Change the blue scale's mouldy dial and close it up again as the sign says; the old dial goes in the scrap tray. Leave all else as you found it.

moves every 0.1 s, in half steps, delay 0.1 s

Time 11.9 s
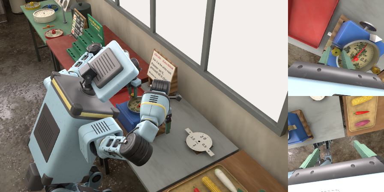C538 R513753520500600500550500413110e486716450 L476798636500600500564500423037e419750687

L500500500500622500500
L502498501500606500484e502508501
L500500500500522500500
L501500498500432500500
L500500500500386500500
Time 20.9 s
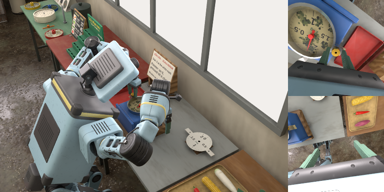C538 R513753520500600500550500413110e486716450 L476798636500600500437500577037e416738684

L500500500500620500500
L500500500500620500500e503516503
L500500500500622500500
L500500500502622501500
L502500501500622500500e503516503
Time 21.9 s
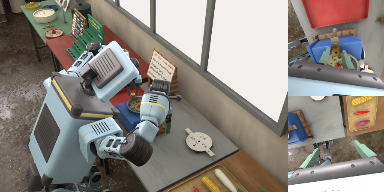C538 R513753520500600500550500413110e486716450 L476798636500600500600500491037e418748686

L500500500500620500500
L501500498500622500500
L500502500500622500500e502510501
L500500500500620500500
L500498500502620501500
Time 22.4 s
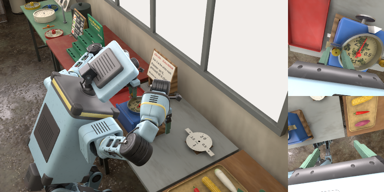C538 R513753520500600500550500413110e486716450 L476798636500600500545500411037e419751687

L500500500502606501484
L500500500500524500500e500502500
L500500500500432500500
L500500500500386500500e496482498
L500500500498378499500
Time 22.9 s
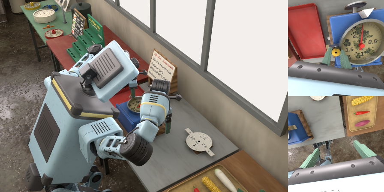C538 R513753520500600500550500413110e486716450 L476798636500600500528500404026e419752687

L500500500500380500493
L500500500500380500500e496482498
L500500500500378500504
L500500500500378500500
L500500500501378498500
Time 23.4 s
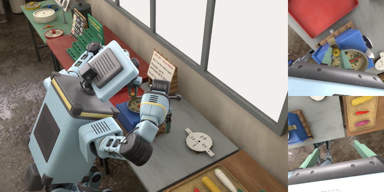C538 R513753520500600500550500413110e486716450 L476798636500600500598500482026e419748686

L500500500501376498500e497482497
L500500500498378499500
L500500500498380499500
L500500500500380500500e494480498
L500500500500378500500
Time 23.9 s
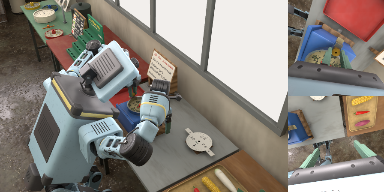C538 R513753520500600500550500413110e486716450 L476798636500600500549500587026e418743685

L500500500500378500500
L500500500500380500500e497484497
L498500499500380500500
L498500499500378500500e496478494
L498500499500380500500
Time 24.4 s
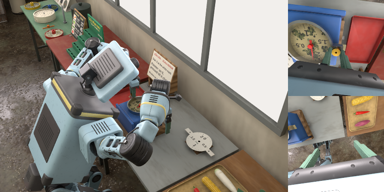C538 R513753520500600500550500413110e486716450 L476798636500600500452500588026e417740685

L498500499500378500500
L500500500498378499500e497478492
L498500499498378499500
L498500499500378500500
L498500499500388500500
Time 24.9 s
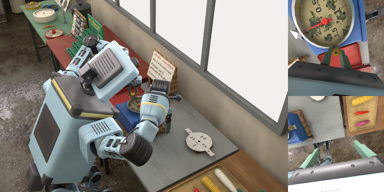C538 R513753520500600500550500413110e486716450 L476798636500600500400500495026e416734683

L500500500500428500500
L500500500500474500500
hold
hold
L500500500500550500510e499502502
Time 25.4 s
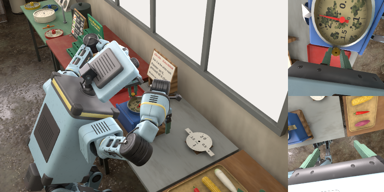C538 R513753520500600500550500413110e486716450 L476798636500600500411500454026e416732682

L500500500500600500500
L500500500500620500500
L500500500500620500500
L500500500500620500500e502516505
L500500500502620501500
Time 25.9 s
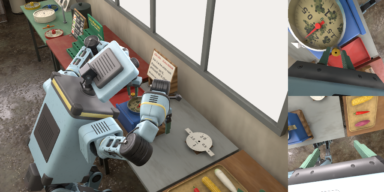C538 R513753520500600500550500413110e486716450 L476798636500600500409500542036e416736684

L500498500502622501500
L500500500500622500500
L499500502500620500500e500516506
L500500500500620500500
L501500498500620500500
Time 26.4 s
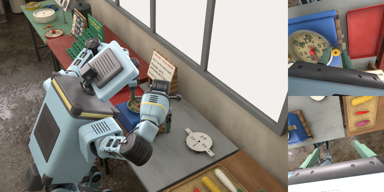C538 R513752520500600500550500413110e486716450 L476797636500600500498500600036e417741685

L500502500500622500500e503518503
L500500500500622500500
L500500500500622500500e501512503
L500500500500620500500
L500500500500622500500
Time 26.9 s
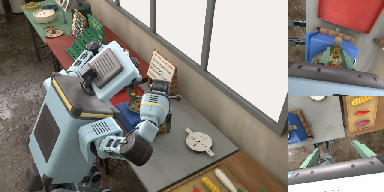C538 R513753520500600500550500413110e486716450 L476798636500600500589500545036e418745686

L500500500500620500500e504514502
L500500500502620501500
L500500500502622501500
L500502500500620500500e502510501
L500500500500622500500
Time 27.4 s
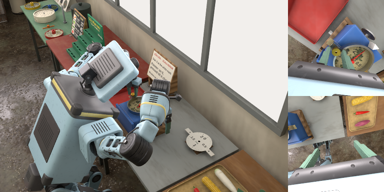C538 R513753520500600500550500413110e486716450 L476798636500600500579500439036e419750686

L500500500500620500500
L500500500500620500500
L500500500500604500484e503508499
L500500500500524500500
L500500500500432500500
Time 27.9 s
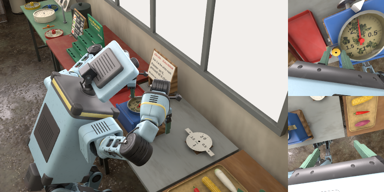C538 R513753520500600500550500413110e486716450 L476798636500600499493499400027e419753687

L500500500500388500500e499486497
L500500500500380500500
L500500500500378500495
L500500500500378500500e496482498
L500500500500378500500
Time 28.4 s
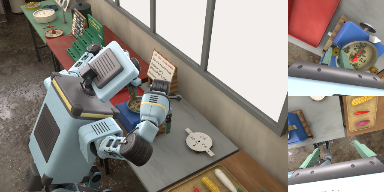C538 R513753520500600500550500413110e486716450 L476797636500600500588500452025e419749686

L500500500498380499500
L500500500498380499500e496486498
L500500500500380500500
L500500500500380500500
L499500502500378500500e497484497
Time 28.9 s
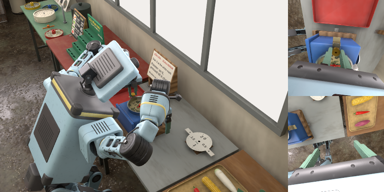C538 R513753520500600500550500413110e486716450 L476797636500600500588500548025e418746686

L499500502500378500500
L500500500500378500500e494480498
L498500499500380500500
L498500499500380500490
L498500499500378500500e495480496
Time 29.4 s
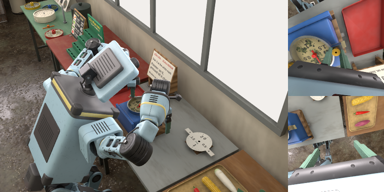C538 R513753520500600500550500413110e486716450 L476797636500600500484500599025e417741685

L498500499501378498500
L498500499501380498500
L498498499498380499500e493480495
L498498499498378499500
L500498500500378500500
